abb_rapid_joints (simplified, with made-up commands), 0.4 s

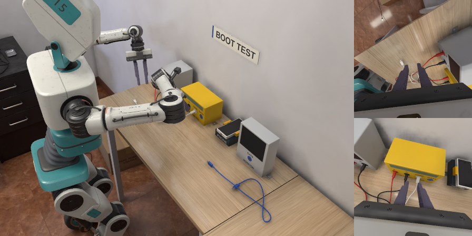R joints 97 24 -103 104 -118 67 75, 552 -37 84, 52 12 -85, 22 -98 0, 30. L joints 61 57 -53 97 -81 93 115, 450 241 88, -8 -41 -91, 98 -20 0, 30. Torso joints 329. Base. Camera -68 -1217 1109, 34 69 -63, 90 -44 0
T_ROB_R: MoveAbsJ [96.5,24.4,-103.2,103.7,-118.1,67.3,74.9], v10, fine, tool0;
T_ROB_R: g_MoveTo 29.9;
T_ROB_L: MoveAbsJ [61.5,57.0,-53.4,96.9,-80.8,93.3,115.3], v10, fine, tool0;
T_ROB_L: g_MoveTo 30.2;
Set_torso [329.2];
Set_base [0.0,0.0,0.0];

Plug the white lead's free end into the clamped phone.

T_ROB_R: MoveAbsJ [96.8,22.8,-103.2,107.7,-116.2,61.6,64.2], v200, fine, tool0;
T_ROB_L: MoveAbsJ [61.3,57.0,-53.4,96.9,-80.9,93.1,115.2], v10, fine, tool0;
Set_torso [330.4];
Set_base [0.2,0.0,0.0];
